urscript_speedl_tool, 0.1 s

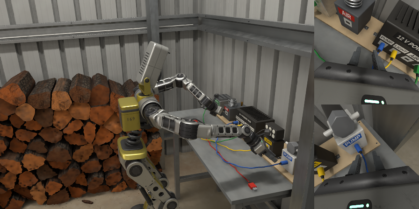R 548 774 1239, 73 67 -13, -17 0 -98, 34. L 416 771 1797, 63 66 42, 57 -1 -82, 34. Base. Camera 882, -2 35 94, 100 5 0

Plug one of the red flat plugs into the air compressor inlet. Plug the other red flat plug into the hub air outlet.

speedl(in_tool([-0.049, 0.054, -0.059, -0.55, 0.04, 0.45]), a=5) # right
rq_move(176) # right
speedl(in_tool([-0.030, -0.117, -0.023, 0.56, 0.01, -0.45]), a=5) # left
rq_move(176) # left
set_base([0.000, 0.000, 0.00])
